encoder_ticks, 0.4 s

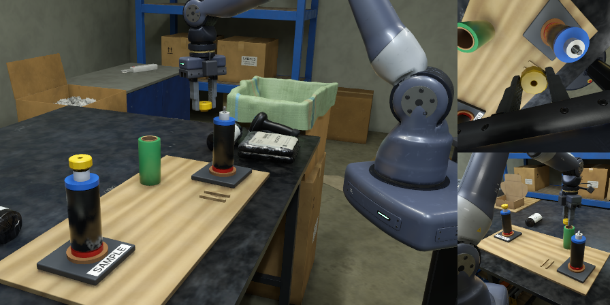R joints 44 42 70 0 71 -151, 426 -353 232, -4 4 -100, -96 -28 2, 38. Torso joints 542. Base. Camera 715 761 509, -29 -90 -33, -95 30 3
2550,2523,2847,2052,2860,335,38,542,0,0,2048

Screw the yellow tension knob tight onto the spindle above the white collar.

2639,2460,2897,2051,2844,174,1,542,0,0,2048
